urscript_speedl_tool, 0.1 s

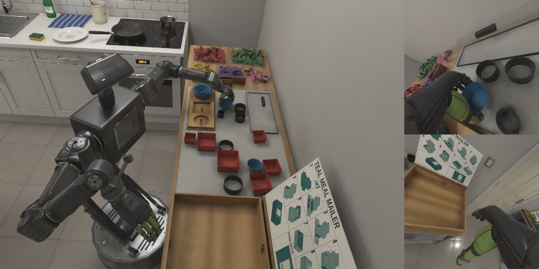R -149 831 467, 0 100 0, 90 0 -43, 96, tips 15 -12 123, 21 106 124, 4 106 125, -13 107 122, -28 104 102. L 193 1086 1431, 1 100 0, -81 1 -58, 77, tips 15 -4 125, 21 -96 126, 4 -96 125, -12 -91 121, -28 -91 108. Base. Camera 1140, 3 69 72, 100 -5 0

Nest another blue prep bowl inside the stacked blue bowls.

speedl(in_tool([0.000, 0.000, 0.000, 0.00, 0.00, 0.00]), a=5) # right
rq_move(0) # right
set_thumb([0.000, 0.000, 0.000]) # right
set_index([0.000, 0.000, 0.000]) # right
set_middle([0.000, 0.000, 0.000]) # right
set_ring([0.000, 0.000, 0.000]) # right
set_little([0.000, 0.000, 0.000]) # right
speedl(in_tool([-0.007, -0.001, -0.008, 0.00, 0.00, 0.00]), a=5) # left
rq_move(91) # left
set_thumb([0.000, 0.000, 0.000]) # left
set_index([0.000, 0.000, 0.000]) # left
set_middle([0.000, 0.000, 0.000]) # left
set_ring([0.000, 0.000, 0.000]) # left
set_little([0.000, 0.000, 0.000]) # left
set_base([0.000, 0.000, 0.00])
